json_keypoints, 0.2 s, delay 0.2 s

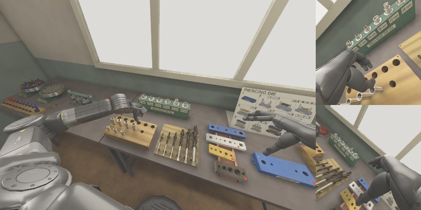R 385 -207 314, 24 29 -93, 81 46 36, 96, tips 15 -12 123, 21 106 124, 4 106 125, -13 107 122, -28 104 102. L 440 302 138, 1 0 -100, -100 -6 -1, 29, tips 15 -25 124, 24 -69 125, 6 -68 125, -10 -40 66, -22 -39 59. Base. Head 21 41. Camera 70 31 626, 70 28 -65, 36 -93 0
{"right": {"points": [356.4, -242.5, 425.3, 338.3, -234.2, 293.5, 432.4, -180.5, 335.0], "thumb": [14.9, -12.0, 123.1], "index": [21.1, 105.6, 124.2], "middle": [4.0, 106.3, 125.3], "ring": [-12.5, 106.7, 121.6], "little": [-28.1, 104.4, 102.2]}, "left": {"points": [438.3, 301.6, 257.9, 415.6, 300.6, 137.6, 464.0, 303.6, 138.2], "thumb": [14.6, -24.9, 123.8], "index": [23.9, -68.6, 125.4], "middle": [6.1, -68.3, 125.0], "ring": [-10.1, -40.1, 66.0], "little": [-21.6, -39.5, 59.3]}, "base": [0.0, 0.0, 0.000], "head": [0.373, 0.711]}

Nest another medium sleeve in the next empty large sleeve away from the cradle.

{"right": {"points": [355.8, -242.3, 425.5, 337.8, -234.0, 293.7, 431.9, -180.4, 335.3]}, "left": {"points": [402.4, 328.0, 249.7, 378.6, 326.6, 129.6, 427.0, 329.6, 129.8], "thumb": [14.5, -25.0, 123.9], "index": [23.9, -68.5, 125.4], "middle": [5.3, -68.6, 125.0], "ring": [-10.1, -40.0, 66.5], "little": [-21.4, -39.4, 58.7]}, "base": [0.0, 0.1, 0.000], "head": [0.375, 0.711]}
